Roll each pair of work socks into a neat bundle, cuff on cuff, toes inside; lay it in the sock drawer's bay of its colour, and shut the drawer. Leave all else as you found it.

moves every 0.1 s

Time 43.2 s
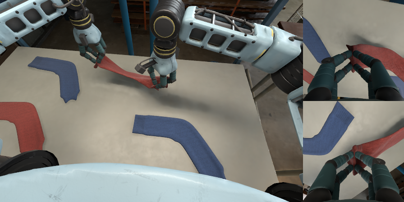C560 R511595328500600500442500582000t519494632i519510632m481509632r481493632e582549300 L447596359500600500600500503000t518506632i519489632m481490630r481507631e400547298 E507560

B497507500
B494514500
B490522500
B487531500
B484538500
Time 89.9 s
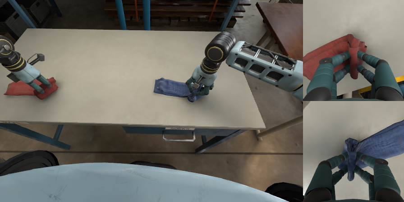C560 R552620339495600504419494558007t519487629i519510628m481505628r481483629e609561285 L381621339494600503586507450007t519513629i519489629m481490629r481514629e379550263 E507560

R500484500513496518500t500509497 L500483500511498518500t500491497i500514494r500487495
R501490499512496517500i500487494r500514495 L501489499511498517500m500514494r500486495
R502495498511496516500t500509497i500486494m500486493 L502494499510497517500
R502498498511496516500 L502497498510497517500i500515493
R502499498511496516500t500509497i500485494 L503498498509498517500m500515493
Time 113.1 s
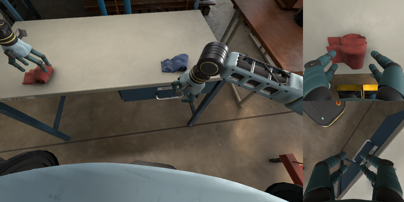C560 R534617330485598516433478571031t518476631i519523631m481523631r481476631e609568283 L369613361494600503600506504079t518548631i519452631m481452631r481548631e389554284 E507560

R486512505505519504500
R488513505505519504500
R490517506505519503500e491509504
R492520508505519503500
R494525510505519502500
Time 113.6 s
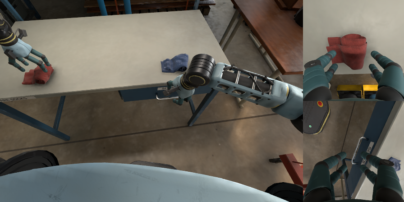C560 R529624334486595527457470585031t518476631i519524631m481524631r481476631e605572284 L369613361494600503600506504079t518548631i519452631m481452631r481548631e389554284 E507560

R494527510505519502500
R495529511505518501500
R495530511504517501500
R496531511504514501500
R497531511503512501500
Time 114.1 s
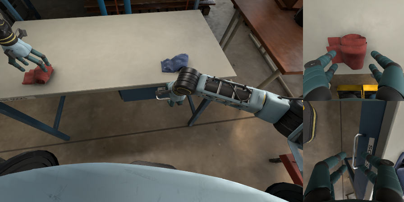C560 R526636339493593535481464592031t518476631i519524631m481524631r481476631e599579285 L369613361494600503600506504079t518548631i519452631m481452631r481548631e389554284 E507560

R498531511
R499530512501504500500
R499530512
R499530511
R500527510e488506502
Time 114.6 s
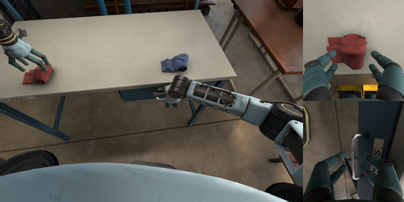C560 R525650344495593537488463592031t518476631i519524631m481524631r481476631e593585285 L369613361494600503600506504079t518548631i519452631m481452631r481548631e389554284 E507560

R500522508
R500513504
R501506501
hold
R501500499t500506500i500495500m500494500r500507500
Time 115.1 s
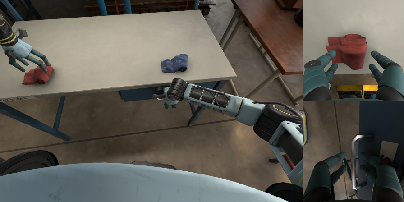C560 R525656347495593537488463592031t518476631i519524631m481524631r481476631e590586285 L369613361494600503600506504079t518548631i519452631m481452631r481548631e389554284 E507560

Rt500512500i500489500m500488500r500513500
Rt500512500i500489500m500488500
Rt500505500i500490500m500494500r500506500
Rt500504500i500496500m500495500r500504500
Rt500501500i500499500m500498499r500502499
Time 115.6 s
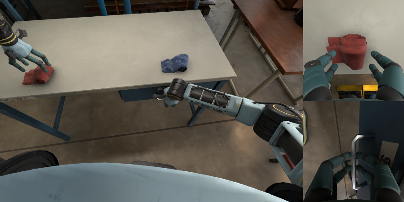C560 R525656347495593537488463592009t518487631i519512631m481513631r481487631e590586285 L369613361494600503600506504079t518548631i519452631m481452631r481548631e389554284 E507560

Rt500505498i500496498m500493497r500508497
Rt500501500i500501500m500499500r500501500
Rt500503499i500495499m500495499r500505499
Rt500505498i500492497m500492497r500508497
Rt500506497i500490496m500490495r500510495
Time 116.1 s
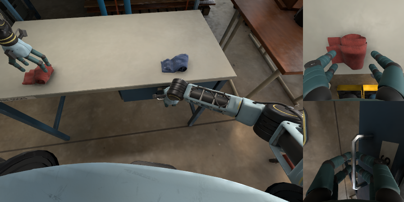C560 R525656347495593537488463592001t518491630i519509630m481508630r481492630e590586285 L369613361494600503600506504079t518548631i519452631m481452631r481548631e389554284 E507560

Rt500504499i500493498m500492497r500508497
Rt500502500i500497499m500495498r500505498
Rt500501500m500496499r500503499
Ri500499500m500498499r500502499
Rt501500500i500501500m500499500r500501500
Rt500499500r500501500
Ri500501500m500500501r500499500 L501498498
Rt500499500i500501500
hold
Rm500500499
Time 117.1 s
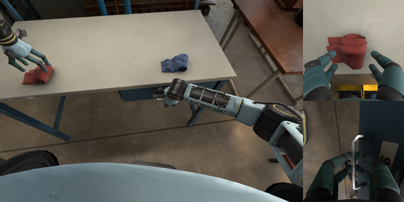C560 R525656347495593537488463592003t519491630i519510630m481509631r481491630e590586285 L369613361494600503600506504079t518548631i519452631m481452631r481548631e389554284 E507560

Ri500501500m500500499
hold
R502499487t500501500i500499500m500498499r500502500 L502506498500500501500
R505499464t500502500i500497500m500497499r500503499 L502519498500500503500
R507500444i500496499m500495498r500504499 L502529498500500505500
R509500431t500498501i500494499m500494498r500497501e529504476 L502531497501500506500
R509499429i500489497m500489496 L502522496t500488500i500511500m500512500r500488500
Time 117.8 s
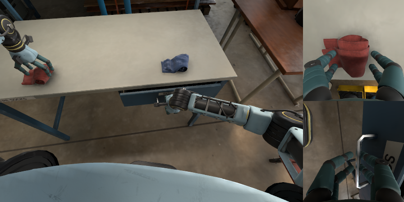C560 R527656332495593537488462592010t519492630i519518633m481518633r481494630e597587278 L369621360489599502599511503079t518548631i519452631m481452631r481548631e389557283 E507560

R508500434i500489497m500489497 L502512496
R508500440i500487496m500488496 L501505498500500501500t500488500i500511500m500512500r500488500
R507500444i500487495m500487495 Lt500488500i500511500m500512500r500488500
R507500447i500486495m500487495 Lt500488500i500512500m500512500r500488500
R506500451i500486495m500487495e512502484 Lt500488500i500512500m500512500r500488500
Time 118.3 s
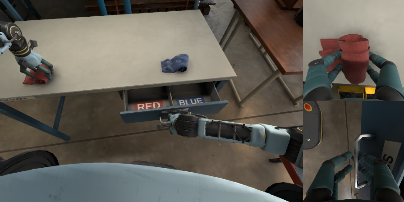C560 R530656309495593537488462592008t519490631i519514632m481514632r481490631e606589269 L369625360487599503599513504047t518530631i519466632m481468631r481532631e389558284 E507560

R506499455m500487495 Lt500495500i500512500m500511500r500489500
R505500460i500487495m500488495 Lt500495500i500506500m500505500r500494500
R504500468t500490500i500499496m500499496r500490500 L501498499i500506500m500505500r500495500
R503500477i500501496m500501496 Lt500491498i500513496m500513496r500487496
R502499485t500492500i500504497m500504497 Lt500483494i500525490m500525490r500476490
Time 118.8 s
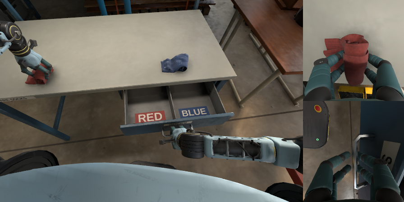C560 R532656295495593537488462592015t519483631i519514631m481514630r481484631e609590264 L369624361487599503599513504029t518522631i519477632m481478631r481521631e389558284 E507560

R502497491i500502497m500502497r500496500 Lt500483494i500526490m500525490r500475490
R501495492 Lt500490497i500516495m500515495r500486495
R501494493i500497498m500497498 Lt500496499i500510497m500509497r500492498
R501488492499500500500t500497500i500499499m500499499r500497500 Lt500502501i500501500m500501500r500501501
R502479491497500500500 Lt500503502i500497501m500497501r500504502
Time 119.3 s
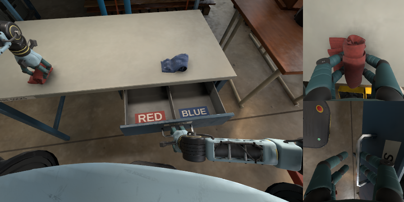C560 R532654293495593537488463592027t519480631i519523630m481523630r481480631e610589264 L369624361487599503599513503017t518516629i519483630m481483630r481516629e389558284 E507560

R502467489494500499500 L500493498500500498500
R502458490492500499500i500499500m500499500e503487511 L500483499500500496500
R501461492492500499500i500502502m500501502 L500471500500500492500
R501474495m500502502 L499461499500500489500
L499452499501500486500
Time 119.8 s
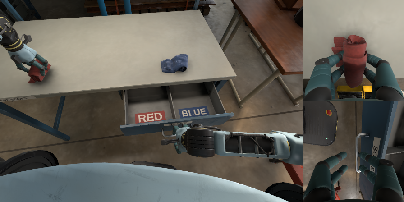C560 R533640290496596528487472595029t519477631i519522631m481522630r481477631e611585267 L369617361495600503600505503024t518519631i519479631m481479631r481520631e389556285 E507560

L499447498501500485500
L500455498501500487500
L501472498
hold
hold
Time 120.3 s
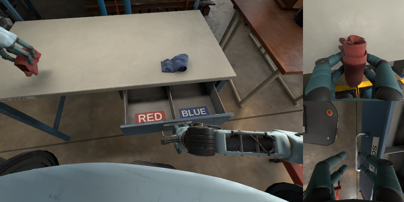C560 R533640289496596527487472595029t519477631i519523631m481523631r481477631e611585267 L369601361511599504599489503024t518519631i519479631m481479631r481520631e390552287 E507560

hold
hold
hold
R501500499
hold
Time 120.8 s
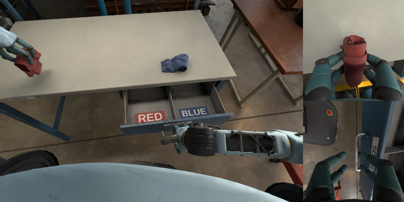C560 R533640289496596527487472595029t519477631i519523631m481523631r481477631e611585267 L369601361510599504599490503024t518519631i519479631m481479631r481520631e390551287 E507560

hold
hold
hold
hold
hold
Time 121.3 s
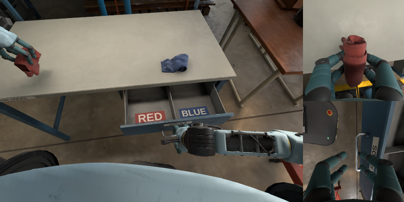C560 R533640289496596527487472595029t519477631i519523631m481523631r481477631e611585267 L369601361510599504599490503024t518519631i519479631m481479631r481520631e390552287 E507560

hold
hold
hold
hold
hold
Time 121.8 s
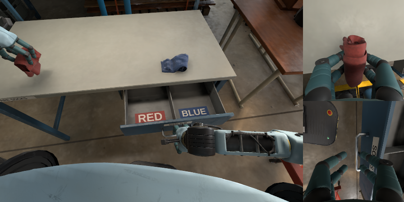C560 R533640289496596527487472595029t519477631i519523631m481523631r481477631e611585267 L369601361510599504599490503024t518519631i519479631m481479631r481520631e390552287 E507560

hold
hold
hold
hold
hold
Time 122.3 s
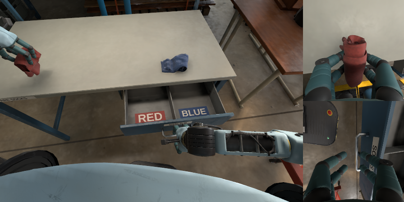C560 R533640289496596527487472595029t519477631i519523631m481523631r481477631e611585267 L369601361510599504599490503024t518519631i519479631m481479631r481520631e390552287 E507560

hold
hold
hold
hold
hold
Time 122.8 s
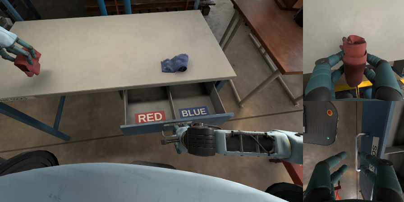C560 R533640289496596527487472595029t519477631i519523631m481523631r481477631e611585267 L369601361510599504599490503024t518519631i519479631m481479631r481520631e390552287 E507560

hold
R510489513496495499500t500493500i500506500m500507500r500493500 L522499495
R518478526492491499500t500481500i500518500m500519500r500481500 L544499489500499500500
R525469537490488498500t500476500i500524500m500524500r500475500 L562500484
R525467539490487498500m500520500 L567500481501498499500
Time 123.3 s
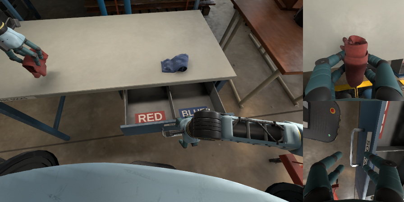C560 R537634296496598520479479596057t519462632i519536632m481536631r481464632e615579269 L380601359509599504599490504024t518519631i519479631m481479631r481520631e386552280 E507560

R522469540491486498500 L567500481
R518473539492486498500 L565500482
R512479539495485498500 L563501483500499498500
R506484539498484497500 L562501483500498498500
R502488540500483497500i500501500 L561501483e500497502
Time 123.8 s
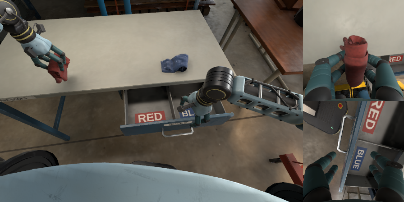C560 R544624313496600509458490590078t519452631i519547631m481548631r481452631e614571274 L407602352510599506599490506024t518519631i519479631m481479631r481520631e383552274 E507560

R500489540501483496500 L561501484501499499500e502499504
R500490540502483496500 L559501484501499499500
R500490540502483496500 L558501485
R500490540503482496500e484490520 L556501485500499498500
R499491540503482496500e483489520 L555501486500499498500
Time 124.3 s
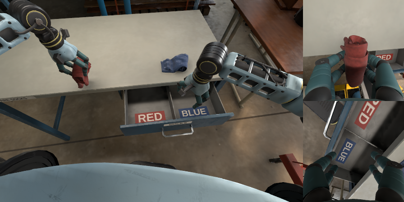C560 R543619331499600509436492577079t519452631i519548631m481548631r481452631e607568283 L432603346510599508599489508024t518519631i519479631m481479631r481520631e385552278 E507560

R499491540504482496500 L553501486501498499500
R499491540504482496500 L552501486
R499492540504482496500 L550501486501499499500
R498493541505481496500 L549502487
R498493541506481497500 L548502487501499498500
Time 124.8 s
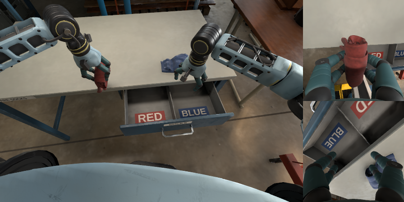C560 R542616349502599514418494556079t519452631i519548631m481548631r481452631e599564291 L453603341511599509599488509024t518519631i519479631m481479631r481520631e390555286 E507560

R498493541506481497500 L547502488
R498493541506481497500 L545502488e521504523
R497494541507480497500 L543502488500499499500e521503522
R497495542508480497500 L541503489
R497495542508480498500 L540503489501499499500
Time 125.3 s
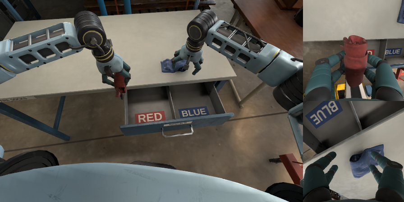C560 R541613367501598522405494530079t519452631i519548631m481548631r481452631e590561296 L473605337512599510599487511024t518519631i519479631m481479631r481520631e399557296 E507560

R497495543509480498500 L539503489501499499500
R497496540508481498500 L538503490
R498497528507486499500 L537503490501499499500
L535503491
L533503491501499499500
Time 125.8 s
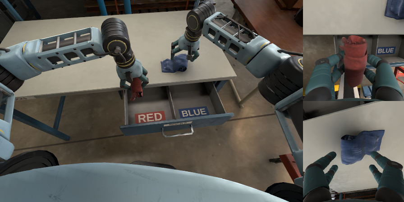C560 R539612382496595530400494506079t519452631i519548631m481548631r481452631e582560299 L489607333513599511598486512024t518519631i519479631m481479631r481520631e410560304 E507560

L532503491
L531504492501499498500
R500500499 L529504492
L527504493
L526504493
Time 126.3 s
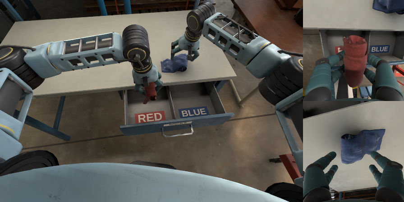C560 R539612382496595531400494505079t519452631i519548631m481548631r481452631e582560299 L502608331514598512598484513024t518519631i519479631m481479631r481520631e419562309 E507560

L524504493500500498500
L522507494501499498500
L516518496501499496500
L509532498501500494500
L504547499501500491500
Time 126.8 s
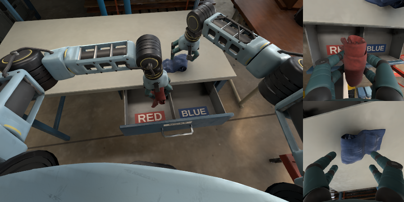C560 R539612382496595531400494505079t519452631i519548631m481548631r481452631e582560299 L510614329518598513597481513024t518519631i519479631m481479631r481520631e425565310 E507560

L501557499502500490500
L500563499502500489500
L499564499502500489500
L492561498502500489500
L484556497502500491500
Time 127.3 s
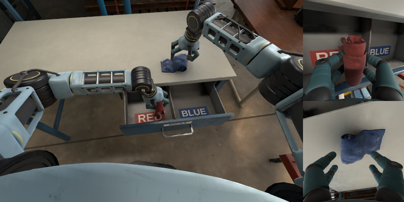C560 R539612382496595531400494505079t519452631i519548631m481548631r481452631e582560299 L511640329532594514593466513024t518519631i519479631m481479631r481520631e420578303 E507560

L475544496
L469532495500500499500
L467519495499500507500e486496494
L469512495498500514500e497493503
L481507497498500519500
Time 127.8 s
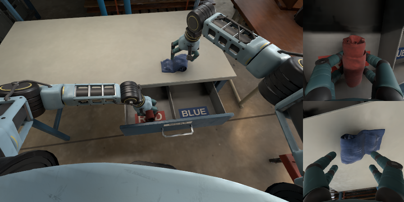C560 R539612382496595531400494505079t519452631i519548631m481548631r481452631e582560299 L499654327530594514594468513024t518519631i519479631m481479631r481520631e413580298 E507560

L494504499498500522500
L505501500498500522500
L509500500498500522500
L509499500498500520500
L507499500498500517500
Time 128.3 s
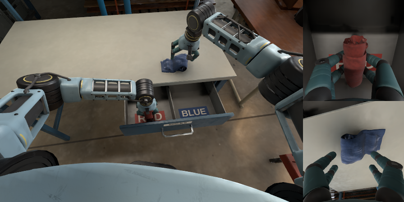C560 R539612382496595531400494505079t519452631i519548631m481548631r481452631e582560299 L498655327500599510599499513024t518519631i519479631m481479631r481520631e426579305 E507560

L504499500499500511500t500505500i500496500m500496500r500504500
Lt500515500i500487500m500486500r500514500
Lt500521500i500481500m500480500r500521500
L500499499t500518500i500483500m500482500r500519500
hold
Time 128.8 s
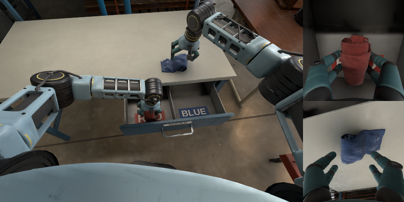C560 R539612382496595531400494505079t519452631i519548631m481548631r481452631e582560299 L499655328490599509599509513058t518538632i519464632m481463631r481536632e432579306 E507560

hold
Lm500498500
Lr500501500
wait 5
R499498499 L499501500
L498501500
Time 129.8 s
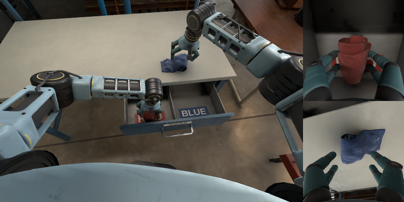C560 R539612382496595531400494505079t519452631i519548631m481548631r481452631e582560299 L499655328490599509599508513067t518542631i519458632m481458631r481542631e432579306 E507560

hold
hold
hold
R500513498500500502500
R500526498500500503500 L500498499t500507500i500493500m500493500r500506500
R501533498500500504500 L500492499500500499500t500508500i500492500m500492500r500508500
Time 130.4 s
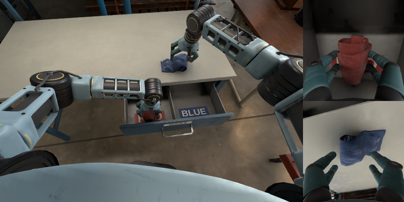C560 R539615382494595531400492505079t519452631i519548631m481548631r481452631e582562299 L499655328490599509599508513069t518543632i519458632m481457631r481543632e432579306 E507560

R501530498500500504500t500505500i500495500m500494500r500505500e500511497 L499484499
R500519498t500511500i500489500m500488500r500511500e499507498 L498475499500500498500
R500509498t500511500i500489500r500511500e499503499 L498469499500500497500t501500500m500499500r500501500
Rt500511500i500489500m500489500r500511500 L498464499500500497500t500494500i500509500m500510500r500491500
Rt500512500i500489500m500488500r500512500 L499460499500500497500t500497500i500503500m500503500r500497500
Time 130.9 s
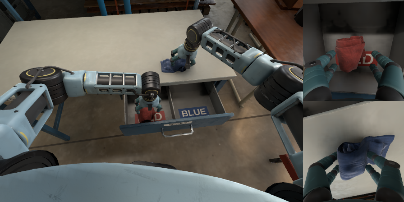C560 R539623382491595531401489505058t519464631i519538631m481537631r481462631e582565298 L498645328494599510599505513080t519548632i519452632m481452631r481548632e428576307 E507560

Rt500512500i500488500m500488500r500512500 L499456499500500497500t500492500i500512500m500513500r500488500
Rt500512500i500488500m500488500r500512500 L500453499500500497500t500501500i500499500m500499500r500500499
Rt500506500i500489500m500494500r500511500 L500450499t500501499i500498499m500498499r500502499
Rt500505500i500494500m500494500r500506500 L500451499500500498500
Rt500505498i500493498m500493498r500506498 L500465499r500503500
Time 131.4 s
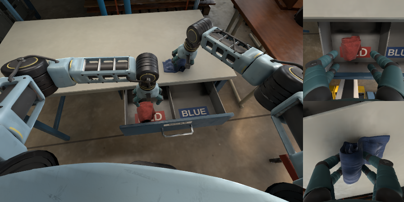C560 R539623382491595531401489505030t519477632i519524632m481525631r481477632e582565298 L498625328498599510599501513074t518546631i519455631m481456631r481545631e424568309 E507560

Rt500513496i500482494m500481494r500517494 Lm500498500
Rt500517494i500476491m500476491r500523491 L500495500
Rt500511497i500484495m500484495r500515495 L500499499500500500500
Rt500505499i500492497m500491497r500508498
Rt500502500i500495498m500494498r500504499
Rt500501500i500497499m500496499r500502500 L500500499
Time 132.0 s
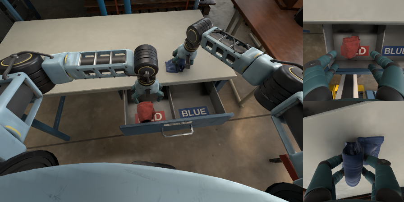C560 R539623382491595531401489505016t519485630i519517630m481517630r481484629e582565298 L498621328499599510599500513076t518546631i519454631m481454631r481546631e423566309 E507560

R500498499t500501501i500498500m500498500r500501501
R500489499500500498500t500500501i500499500m500499500r500500501
R499477499500500495500i500499500m500499500
R499463499500500491500r500501500
R498454498500500488500r500501500
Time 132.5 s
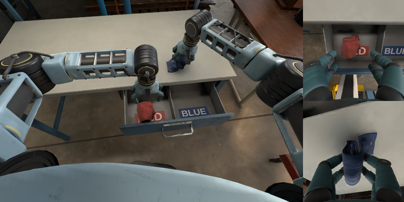C560 R539615382497595531400496505019t519483631i519519631m481518631r481482631e581562299 L498621328499599510599500513076t518546631i519454631m481454631r481546631e423566309 E507560

R498448498499500486500m500499500
R498448499499500486500t500501500i500499500
R498462499499500490500r500501500
R499479499
hold
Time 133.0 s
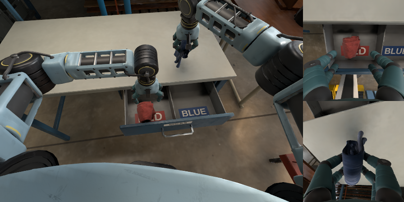C560 R539599382512595530401510505020t519483631i519520631m481519631r481481631e576552302 L498621328499599510599500513076t518546631i519454631m481454631r481546631e424566309 E507560

hold
hold
hold
hold
Rr500501500
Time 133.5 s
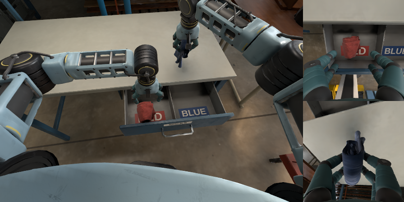C560 R539599382512595530401510505020t519483631i519520631m481519631r481481631e576552302 L498621328499599510599500513076t518546631i519454631m481454631r481546631e424566309 E507560

hold
hold
hold
hold
hold
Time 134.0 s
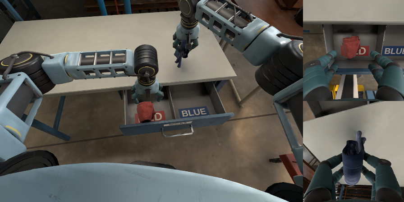C560 R539599382512595530401510505020t519483631i519520631m481519631r481481632e576552302 L498621328499599510599500513076t518546631i519454631m481454631r481546631e424566309 E507560

hold
hold
hold
R512501480497498500500e521501495 L510500489499500500500t500492500i500508500m500507500r500493500
R524503462494496500500e542503488 L520501479498500500500t500487500i500513500m500512500r500488500
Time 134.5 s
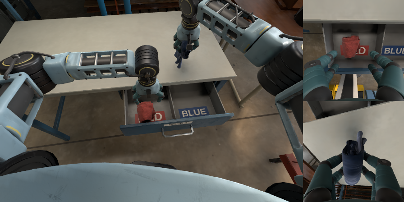C560 R541600379511595529401511504020t519483631i519520631m481519631r481481632e578552301 L500621326499600509599500513070t518543631i519457631m481456631r481544631e425567309 E507560

R534505449491494499500e554505481 L528503470497500500500t500487500i500513500m500512500r500488500
R537507446490494499500e550506479 L531503468497500500500t500488500i500512500m500512500r500488500
R535508449490494499500e544505478 L529503469497500499500t500488500i500512500m500512500r500488500
R531508451490495498500 L527504470497500499500t500493500i500511500m500512500r500488500
R529509455491495498500 L525505471497500499500t500496500i500505500m500505500r500495500
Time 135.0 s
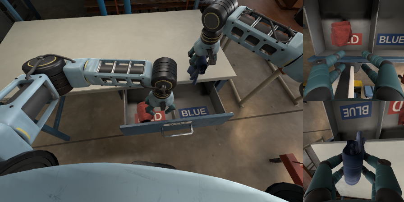C560 R555602358511598518401512495020t519483631i519520631m481519631r481481632e599554293 L512622314499600505599500513035t518526631i519474631m481473631r481526631e435569311 E507560

R527510458491496497500 L524505471t500497500i500504500m500505500r500495500
R525512462492496497500 L523506472498500500500t500496500i500506499m500506499r500494499
R523512466493497497500 L522506472498500499500t500498500i500502500m500503500r500498500
R520513470494497497500 L520507473498500499500t500496499i500508498m500508498r500492498
R517516475495498496500 L518507474498500499500t500501500i500499500m500499500r500501500
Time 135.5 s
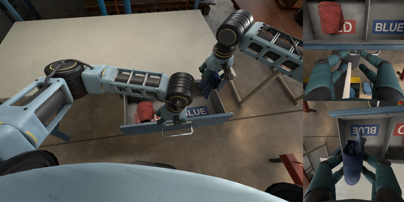C560 R565608344514598510402516488020t519483631i519520631m481519631r481481632e610556284 L522625302500600502599500513026t518522630i519480630m481479630r481521631e445573311 E507560

R511525484497498495500 L517507475
R506537493499499493500 L516507475498500500500t500502501m500497501
R502550499500500491500 L514508475
R501558501501500490500e486518509 L512510476
R500562501501500490500 L508514477
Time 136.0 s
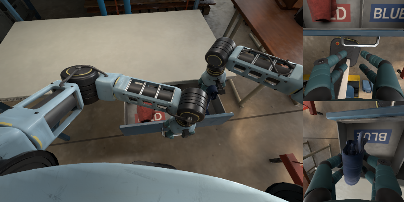C560 R568627341526596508404526487020t519483631i519520631m481519631r481481632e609562284 L528629292499600500599501513030t518524631i519478631m481477631r481523631e454576309 E507560

R498562500502500490500 L505519478501500499500
R492561499502500490500 L502524479
R484557497502500491500 L501528481502500499500
R475545496 L500530483502500500500
R469531496501500499500 L500532486502500500500
